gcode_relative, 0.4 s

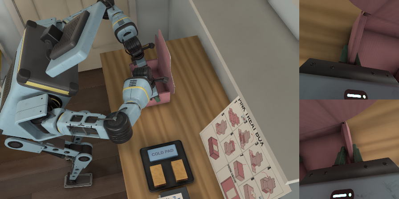R 572 -91 48, 31 5 -95, 9 -100 -2, 22. L 543 131 20, 28 3 -96, 11 -99 0, 10. Base. Camera 446 -1000 1271, 6 59 -80, 99 -14 -3

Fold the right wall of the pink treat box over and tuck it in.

T1 G91 G1 X-0.2 Y1.0 Z-15.0 A0.2 B0.3 C0.1 S12.6
T2 G91 G1 X0.0 Y0.0 Z0.0 A0.0 B0.0 C0.0 S7.9
